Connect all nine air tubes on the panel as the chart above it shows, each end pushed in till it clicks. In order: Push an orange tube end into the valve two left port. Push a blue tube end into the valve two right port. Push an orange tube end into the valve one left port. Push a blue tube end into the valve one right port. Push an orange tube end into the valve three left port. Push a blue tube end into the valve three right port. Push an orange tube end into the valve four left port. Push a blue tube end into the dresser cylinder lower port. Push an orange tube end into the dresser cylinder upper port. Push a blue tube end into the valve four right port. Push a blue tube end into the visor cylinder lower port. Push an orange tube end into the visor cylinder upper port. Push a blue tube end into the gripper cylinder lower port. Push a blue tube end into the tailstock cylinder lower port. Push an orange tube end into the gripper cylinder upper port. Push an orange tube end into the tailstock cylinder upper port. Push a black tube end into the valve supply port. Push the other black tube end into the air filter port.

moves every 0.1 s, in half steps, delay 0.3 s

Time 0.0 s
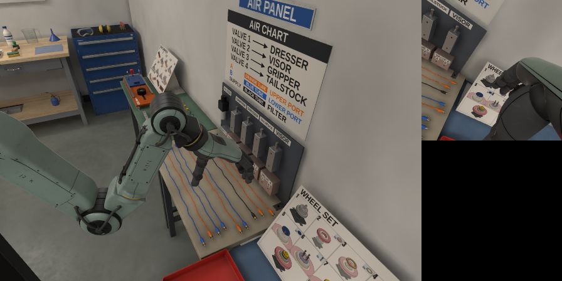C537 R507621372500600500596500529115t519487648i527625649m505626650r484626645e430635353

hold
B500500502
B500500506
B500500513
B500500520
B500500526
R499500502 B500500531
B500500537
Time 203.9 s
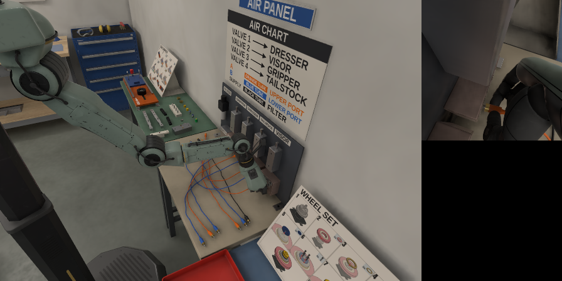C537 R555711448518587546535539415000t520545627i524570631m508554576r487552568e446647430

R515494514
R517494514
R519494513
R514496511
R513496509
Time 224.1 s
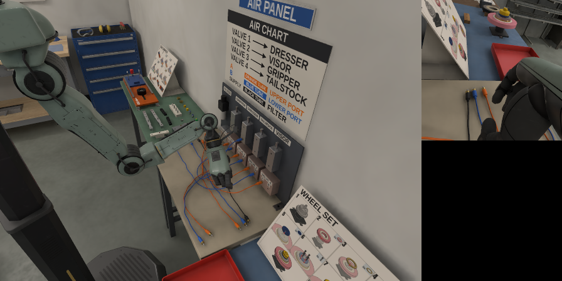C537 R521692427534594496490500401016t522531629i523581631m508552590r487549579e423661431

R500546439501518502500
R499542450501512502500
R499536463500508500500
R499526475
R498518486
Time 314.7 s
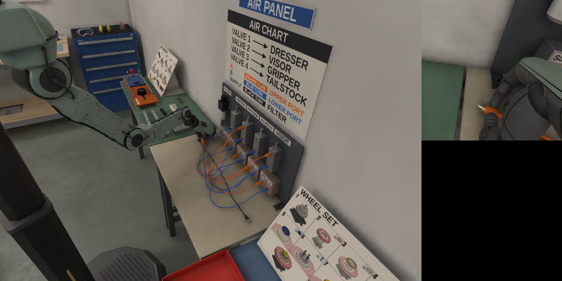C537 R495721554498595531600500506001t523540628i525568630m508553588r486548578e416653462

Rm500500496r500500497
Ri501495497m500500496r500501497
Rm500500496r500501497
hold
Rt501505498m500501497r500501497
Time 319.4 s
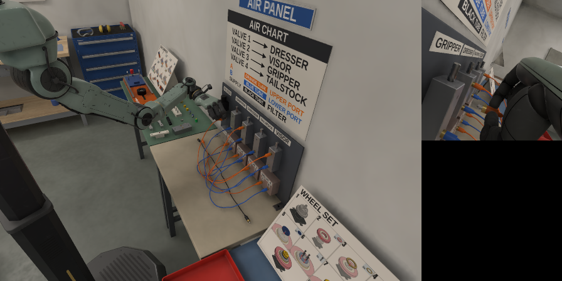C537 R515663507549579462535443426000t522542628i525567631m508554576r486552568e425638478

hold
Rt501506498
hold
hold
hold
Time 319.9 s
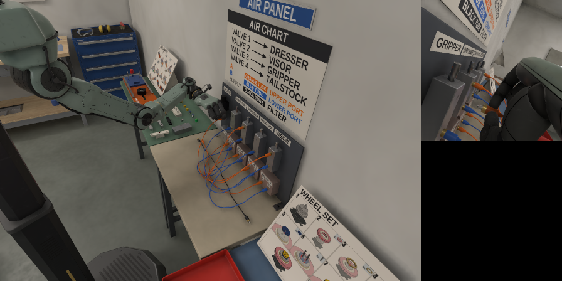C537 R515663507549579463535443426000t522542628i525567631m508554576r486552568e425638478

R500500500
R505500503501500498500t502511496i502489494m500500501r500499501
R511502507503502495500t503516492i503484490
R517502509504504493500t503516492
R522502512505504490500t503517492i503483490m500500499r500500499
R522502510505504490500t502513494i501487492r500501499
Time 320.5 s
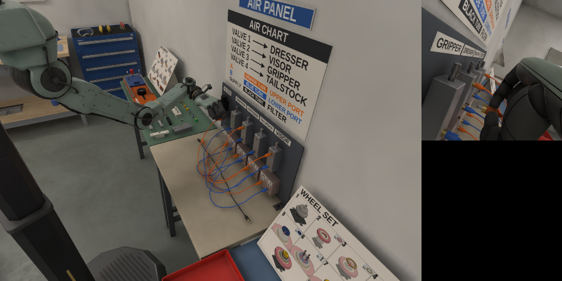C537 R516663508550578463534443426000t523542628i525567630m508554576r486552568e425637479

R517500507t501510496i500490494r500501499
R512500505t502509496i501491495m500500499
R509498503t501508497i501492496
R507500504t502508497
R507500504
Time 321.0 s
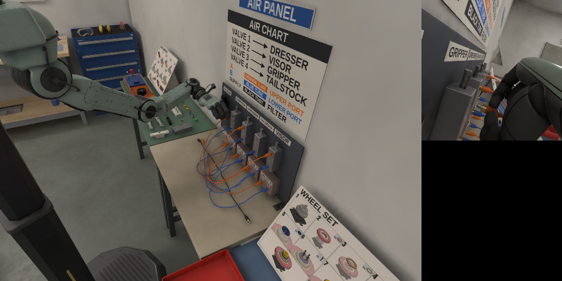C537 R521663510554576464528443423000t523542628i525567630m508554576r486552567e429631482

R507500504
R507500504
R509500503t502509496i502491495m500500501
R509500503t502511495i502490494
R512500505t503513494i503488493
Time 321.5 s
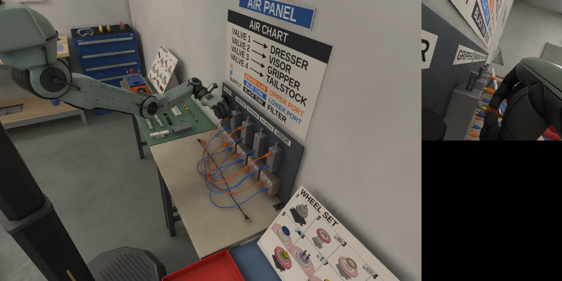C537 R523663511554576464528443423000t523542629i525567631m508554575r486552567e431628484

R514500506t503514494i503487492
R517500509t504515493i502485491
R521500513t503517491i499483490
R519500513
Ri503483489
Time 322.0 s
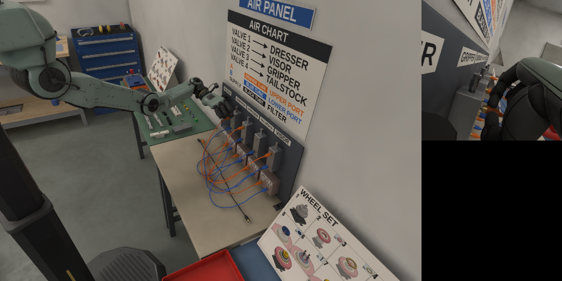C537 R525663511554576463528443423000t522543628i529567631m508554576r486552567e432625485

R509502502i504483489
R501502498
R499502498
hold
hold
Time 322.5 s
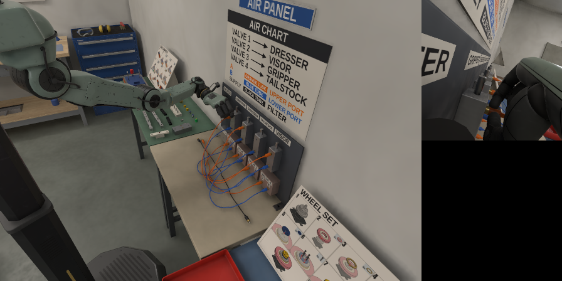C537 R526663513554576464528443423000t519543628i525567631m508554576r486552567e433623486

Rt504512494i503487493
Rt501504498i501495498
R500502500t499500500i499500500
R502502501t499499500i498501500
Ri499501500
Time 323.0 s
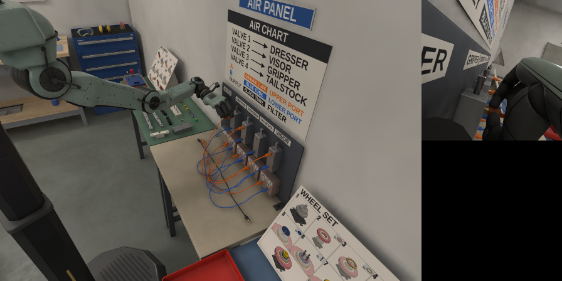C537 R526663512554576464528443423000t520543628i527567631m508554576r486552567e433624486

Rt500499500
Rt501497500i499503499
Rt502492502i499509499m500499504r500498503
Rt503492500i499510499m500500507r500497507
Rt502497500i499505500m500500507r500497508
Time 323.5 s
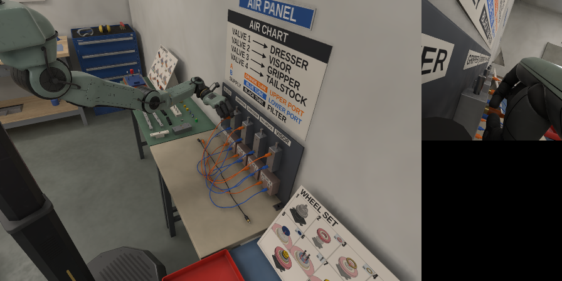C537 R526663513554576464528443423002t519541628i524570631m508554576r486552567e433623486

R498498501t501501499i499500500m500500507r500499507
R494496502i500498500m500499506r500499505
R492494500t500501500m500499505
R485490500500498500500m500500502r500500502
R481486499501496502500m500500501
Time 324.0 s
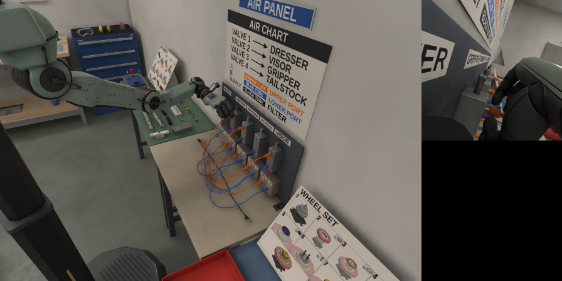C537 R526663513554576464528443423010t522535628i523577630m508553587r487549578e433624486

R475488495501492504500
R474488491501488504500
R474490489502484506500
R471492488502482508500
R467494487502480508500
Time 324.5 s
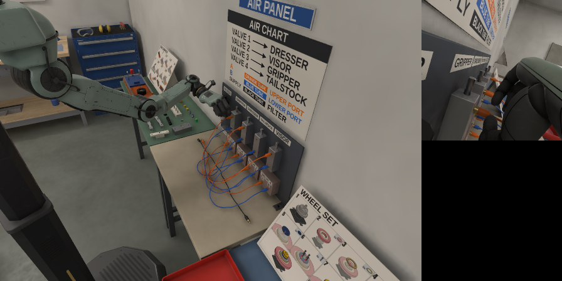C537 R521660512554578467533445424009t522536629i523577630m508552589r487549579e429632482

R460496491502476508500
R453500496503474510500
R452506500502472512500
R454512508502470512500
R458520515503470511500
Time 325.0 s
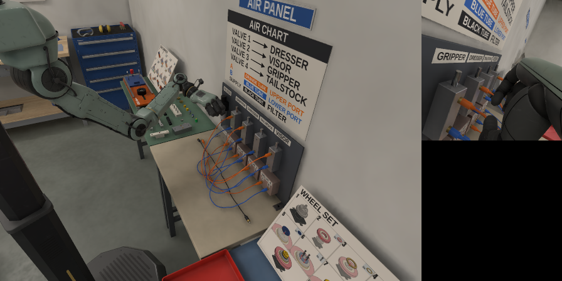C537 R511658510553583481552450431009t522536629i523577630m508552589r487549579e418647471

R463526517503472511500
R471532521503472511500
R476536524503470511500
R478542523504468513500
R482544524506468513500
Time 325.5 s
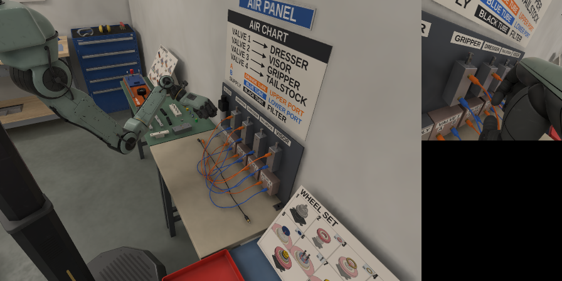C537 R499664514546589497575459448009t522536629i523576630m508552589r487549579e408657460

R487544525506468513500
R490546524504468513500
R494548521504470513500
R498550520504470513500
R499552519504468513500
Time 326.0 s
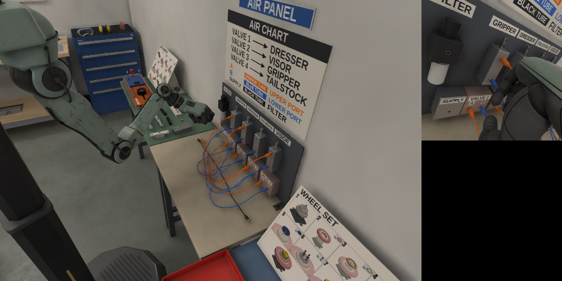C537 R494676522533593513592471472009t522536629i523576630m508552589r487549579e404662451

R501552516504468513500
R500550515506470513500
R502552514506470513500
R508552512504470513500
R510552512504470513500
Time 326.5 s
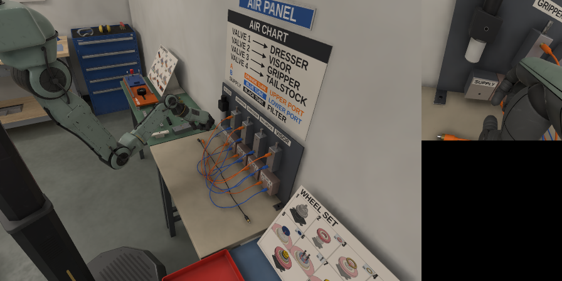C537 R492691528514596524599485503009t522536629i523576630m508552589r487549579e404664444

R508552512505470515500
R507552510504470513500
R508544506505474511500
R507532504504482507500
R505518503503490503500
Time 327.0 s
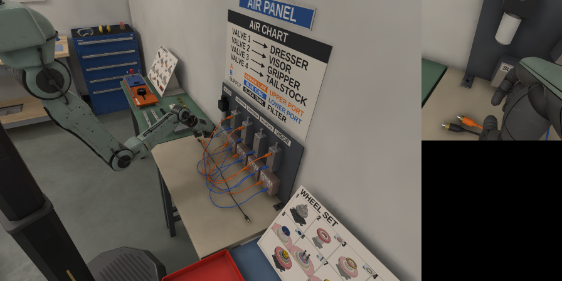C537 R493706532494596527595497531009t522536629i523576630m508552589r487549579e409663442

R502506499501498502500
hold
hold
R499510511498496507500
R497518524494494514500
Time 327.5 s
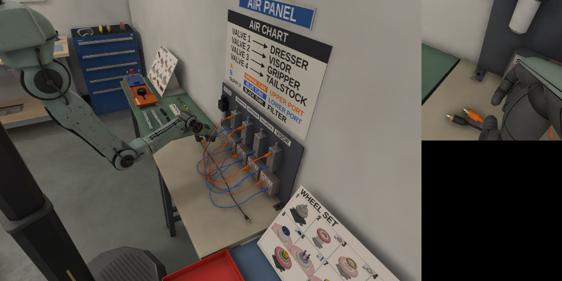C537 R493710533488595528592500539009t522536629i523576630m508552589r487549579e411663442

R497522530493494517500
R494526529492494515500
R494526516495496510500
R499522504499498502500
R504516501
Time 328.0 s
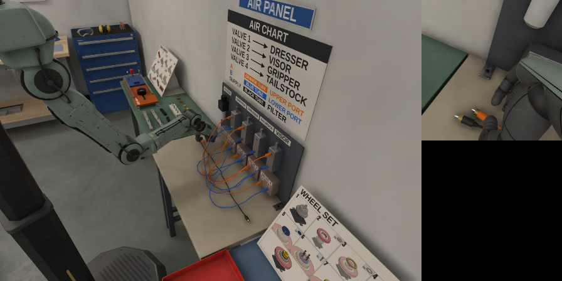C537 R492715538475594523589513543009t522536629i523576630m508552589r487549579e418658449

R507512502
R511506503
R516502504
R518498505
R518500503
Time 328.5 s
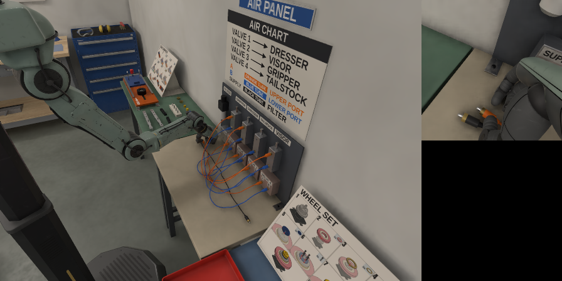C537 R493720539474594522589514544009t522536629i523576630m508552589r487549579e420657451

R516502504503500495500
R514502504503500491500
R509504502508500485500
R506508500511500482500
R501506498507502488500
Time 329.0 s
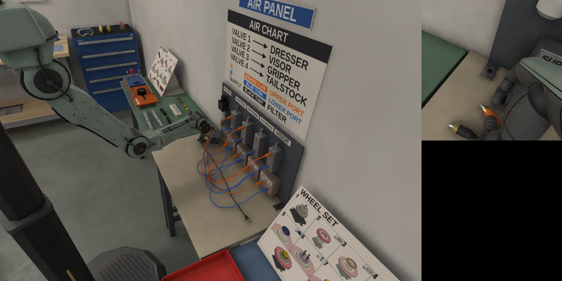C537 R497720541476594523589512544009t522536629i523576630m508552589r487549579e423655452

hold
R500502500
hold
hold
hold
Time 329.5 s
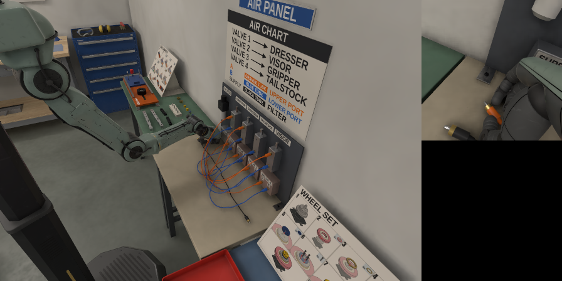C537 R499721541486595528590501544009t522536628i523576630m508552589r487549579e419658450

Rt501500500
hold
R498500501
hold
Rt500502500i500498500
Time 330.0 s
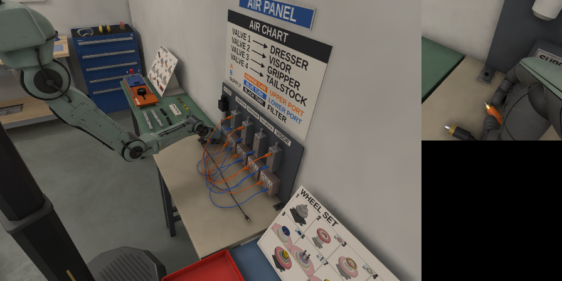C537 R499721541486595528590501544009t522536628i523576630m508552589r487549579e419658450

Rt500504500i501495500
hold
Rt500503500i501495500
Rt500497500i500499500
Rt500501499i500497499m500500499r500500499
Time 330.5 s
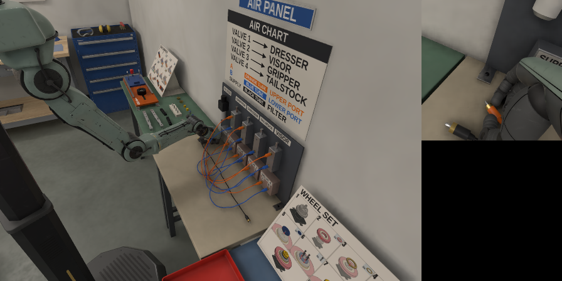C537 R499721541486595528590501544004t523539628i524573631m508552589r487549579e419658450

Rt500505498i500494497m500500496r500500496
Rt500507497i501493497
R502500499t500507498i501494498m500500496r500500496
Rt501506498i501495498m500500496r500500497
Ri501495498m500500496r500500497
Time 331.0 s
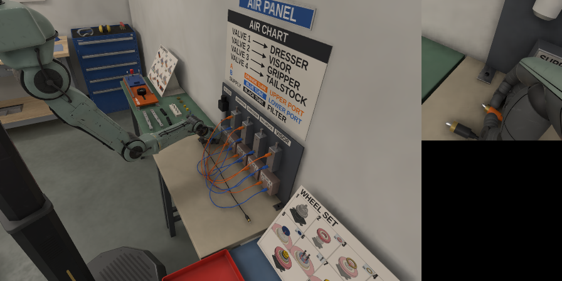C537 R499721541486595528590501544001t522541628i525569629m508552586r487549577e419658450

Rt501506498i501494498m500500496r500501497
Rt501506498m500500496r500501497
Rm500500496r500501497
hold
Rt501507498i501493497m500501498r500501498
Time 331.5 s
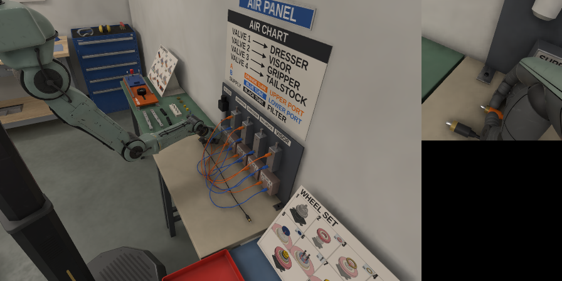C537 R499721541486595528590501544000t522542628i525567630m508552580r487549572e419658450

hold
hold
R498502501r500501499
hold
Rt501504498i501496498
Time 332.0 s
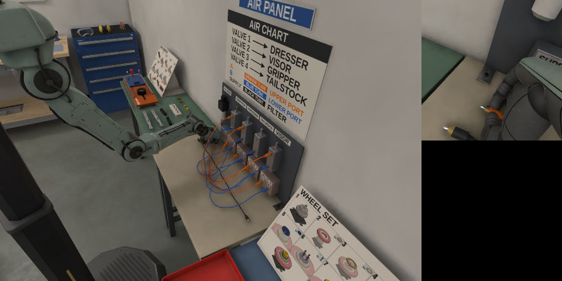C537 R499721541486595528590501544000t522542628i525567630m508553576r486551568e419658450

Rt500501500i500499500r500499501
Rt500499500i500501500
R500500500
Rt500499500i500501500
R501500498t501499500i500501500
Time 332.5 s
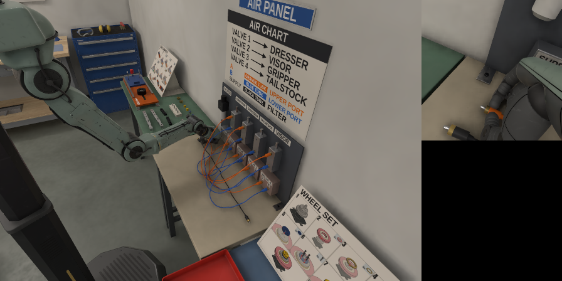C537 R499721541486595528590501544001t521541628i524568631m508553576r486551568e419658450

R503500495t500496500i499504500
R503502495t500496500
R503502497m500500501r500500501
Rt500501500i500502500m500499507r500499505
hold
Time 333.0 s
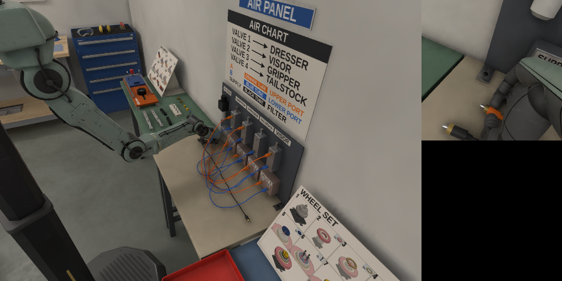C537 R499721540486595528590501544005t522538628i524571631m508553576r486550569e419658449

hold
hold
hold
Rt501500501
Rt501503501i500497500m500500507r500499506
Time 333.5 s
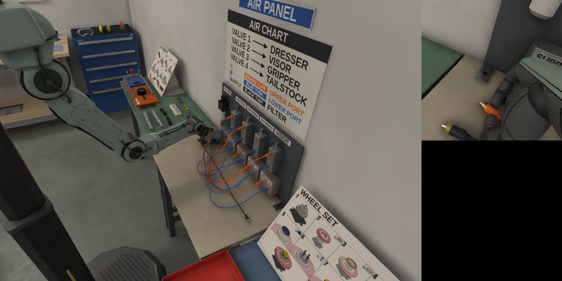C537 R499721540486595528590501544006t522538628i524574631m508552583r486549573e419658449

Rt500505500i500495500
Rt500504500i501495500
Rt500499500i500499500
Rt500501499i500498498m500500499
Rt501504498i501495497m500499496r500500497
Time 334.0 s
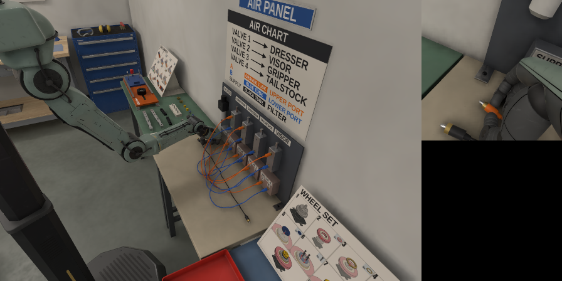C537 R499721540486595528590501544001t522541629i524571631m508552589r487548579e419658449

Rt501506497i501494497
Rm500500496r500500496
Rt501507498i501494498m500500496r500500497
Rm500500496r500500497
Rm500500496r500500497
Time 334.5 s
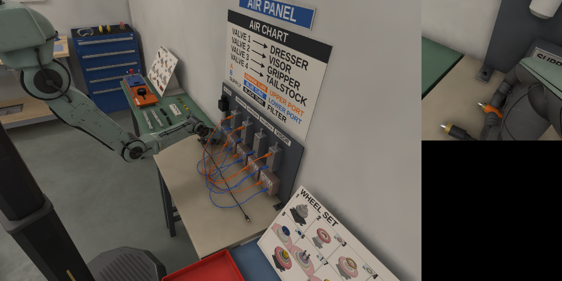C537 R499721540486595528590501544000t522542628i524569630m508552586r487549577e419658449

Rt501507497i501493497m500500496r500501497
Rm500500496r500501497
R500498500
R500494500m500501498r500501497
R499486498
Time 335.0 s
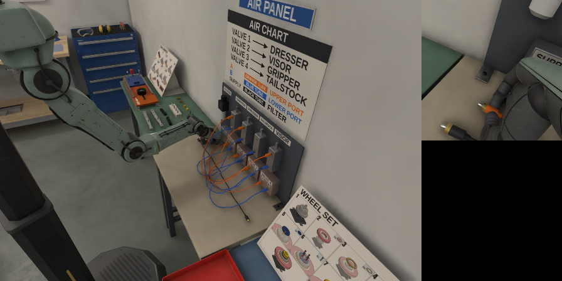C537 R499721540486595528590501544000t522543628i524568630m508552579r487549571e419658449

R497478497
R489474491m500501499r500501499
R475474480
R462476470500504500500
R453476462500508500500
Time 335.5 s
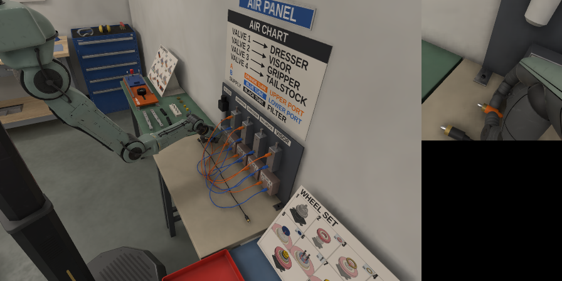C537 R499717539486595528590501544000t522543628i524568630m508553577r486550568e419658449

R446476454500512500500
R440474447500520500500
R438470439498526501500
R438466433499528502500
R439464431499530502500
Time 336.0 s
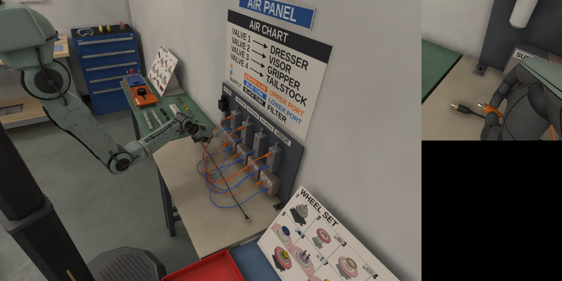C537 R487710529489595529593500536000t522543628i524568630m508554576r486551567e407665439

R446462426498532501500
R452462425498532501500
R460462424499530502500
R472460423499530502500
R482458420497530503500
